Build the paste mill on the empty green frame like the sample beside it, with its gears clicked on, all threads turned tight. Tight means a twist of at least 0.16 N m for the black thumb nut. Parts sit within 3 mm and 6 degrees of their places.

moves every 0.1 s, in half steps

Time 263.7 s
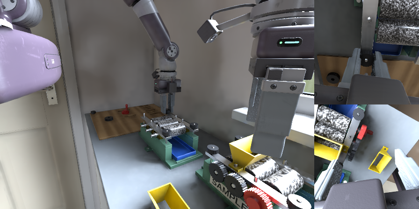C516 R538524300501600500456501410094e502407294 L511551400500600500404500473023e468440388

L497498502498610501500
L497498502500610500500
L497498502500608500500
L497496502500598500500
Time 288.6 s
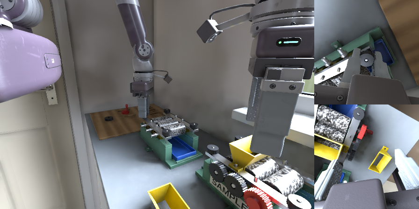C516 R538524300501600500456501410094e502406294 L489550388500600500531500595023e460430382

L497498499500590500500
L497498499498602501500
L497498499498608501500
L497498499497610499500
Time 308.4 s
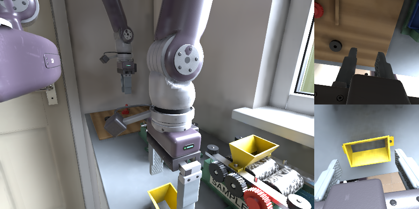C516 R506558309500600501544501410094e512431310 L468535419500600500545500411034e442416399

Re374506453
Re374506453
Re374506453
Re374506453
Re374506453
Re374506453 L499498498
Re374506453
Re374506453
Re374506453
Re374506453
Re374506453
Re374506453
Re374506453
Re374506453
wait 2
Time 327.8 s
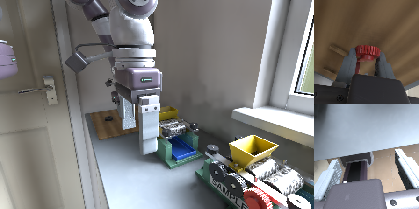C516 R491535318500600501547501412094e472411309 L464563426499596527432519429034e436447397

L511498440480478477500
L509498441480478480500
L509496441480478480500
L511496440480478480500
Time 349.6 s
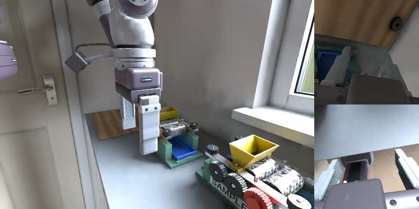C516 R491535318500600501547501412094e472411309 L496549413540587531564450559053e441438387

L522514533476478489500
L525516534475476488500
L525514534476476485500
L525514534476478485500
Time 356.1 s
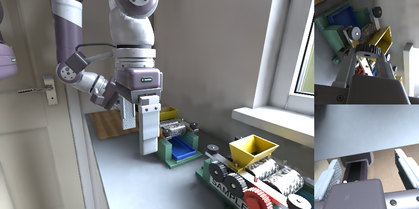C516 R491535318500600501547501412094e472411309 L485541378581554523558422478034e436439365

L490522456506534487500
L493524457504534488500
L494526458503536486500
L495532460500536486500
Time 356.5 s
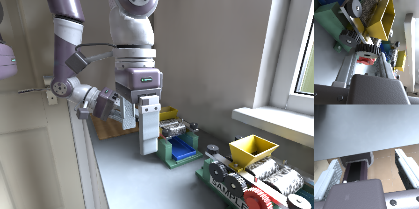C516 R491535318500600501547501412094e472411309 L484546369588547505545419463034e437450367

L498538461497534485500
L502542463496532486500
L505540468496528486500
L512528485496518491500
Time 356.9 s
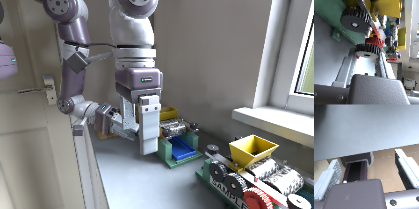C516 R491535318500600501547501412094e472411309 L485555361591536481525413456034e438465372

L518512502499508496500
L512502507
L503500505
hold
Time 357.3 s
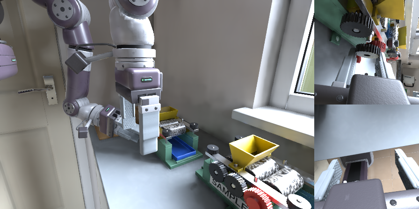C516 R491535318500600501547501412094e472411309 L488556362591535479523413456034e438468374

hold
hold
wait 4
L503500505
L511500510498498501500
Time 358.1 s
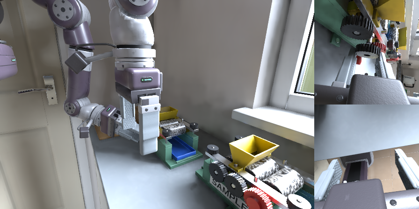C516 R491535318500600501547501412094e472411309 L489557362591535480523413456034e438468375

L514498510
L517498511
L519500511
L523498514
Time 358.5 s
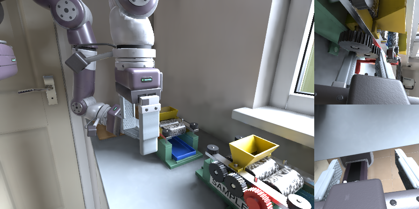C516 R491535318500600501547501412094e472411309 L493557365591535480524413457034e439468376

L523498514
L530498516
L531498518
L530498516
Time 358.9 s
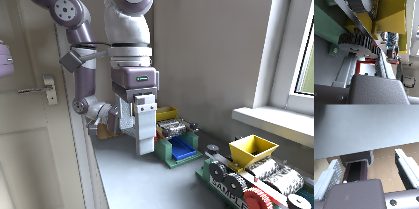C516 R490535317501600501547501412094e472411309 L493557365591536478524413456034e439468378

hold
hold
L512498507
L496498501
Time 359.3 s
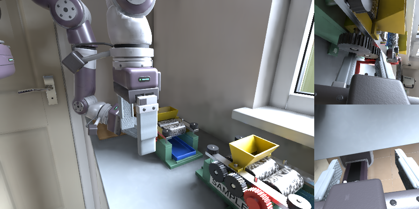C516 R491535318500600501547501412094e472411309 L493557365591536479524413457034e439468378

L493498500
L493498500
hold
L494498502502498499510
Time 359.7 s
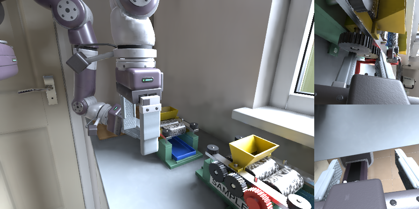C516 R492535318500600501547501412094e472411309 L493557365591535479524413456034e439468377

L496498501
L496498501500498500500
hold
hold
hold
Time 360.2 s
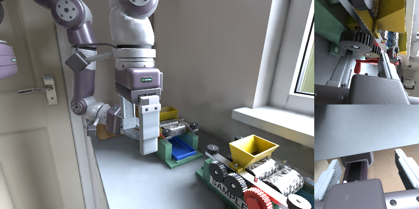C516 R491535318500600501547501412094e472411309 L493557365591535480524413456044e439468377

L497498499
L488498493
L476494489
L458482487
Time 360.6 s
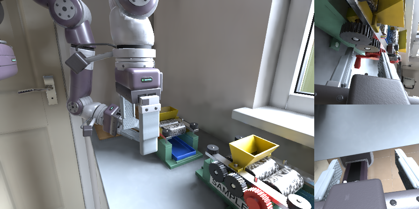C516 R491535318500600501547501412094e472411309 L489556363591535480524413456044e439467375

L442466485
L438444493
L438428500
L443424504
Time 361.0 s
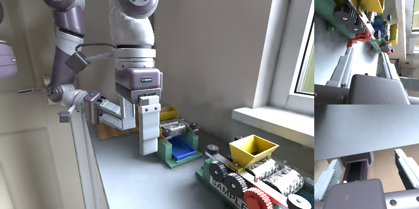C516 R491535318500600501547501412094e472411309 L476543362591536480524414456044e435457375

L452432503
L465450501
L477468501
hold
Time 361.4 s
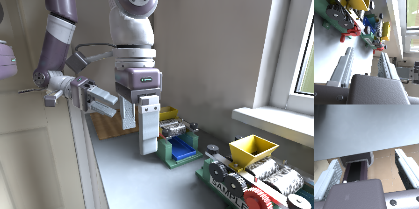C516 R491535318500600501547501412094e472411309 L469534362591536480524413456044e432447376

L497494499
hold
hold
hold
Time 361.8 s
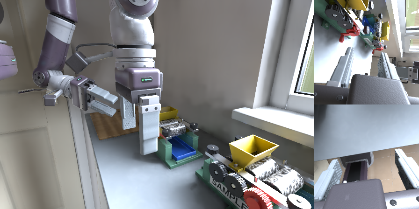C516 R491535318500600501547501412094e472411309 L469534362591535480524413456044e432447376

hold
hold
hold
hold
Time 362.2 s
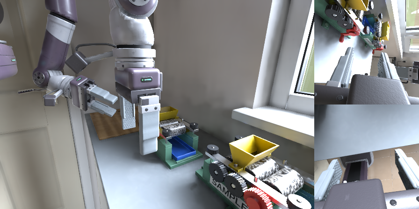C516 R491535318500600501547501412094e472411309 L469534362591535480524413456044e432447376

done
